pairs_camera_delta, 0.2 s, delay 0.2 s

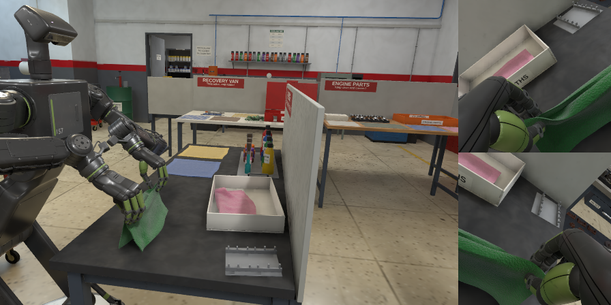R -265 171 831, 5 94 33, 99 -1 -12, 1, tips 18 44 121, 21 61 126, 4 60 126, -12 54 122, -27 56 109. L -252 118 1032, 3 99 15, -99 1 11, 3, tips 17 -43 122, 20 -61 125, 3 -61 125, -13 -55 122, -27 -57 109. Base. Camera 481, 4 -97 -25

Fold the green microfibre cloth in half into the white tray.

R: position x=+3 y=-25 z=-5 rotation rx=+0.0 ry=-1.1 rz=-0.9 grip=-1 thumb thumb_x=+1 thumb_y=+21 thumb_z=-10 index index_x=-1 index_y=-18 index_z=-7 middle middle_x=+0 middle_y=-9 middle_z=-4 ring ring_x=+0 ring_y=-1 ring_z=+0 little little_x=+0 little_y=-1 little_z=+0 | L: position x=+5 y=-25 z=-4 rotation rx=+0.3 ry=-0.9 rz=-1.3 grip=-3 thumb thumb_x=+2 thumb_y=-22 thumb_z=-11 index index_x=+0 index_y=+16 index_z=-6 middle middle_x=+1 middle_y=+9 middle_z=-4 ring ring_x=+0 ring_y=+0 ring_z=+0 little little_x=+0 little_y=+0 little_z=+0 | base forward=+0 left=+0 turn_left=+0.0
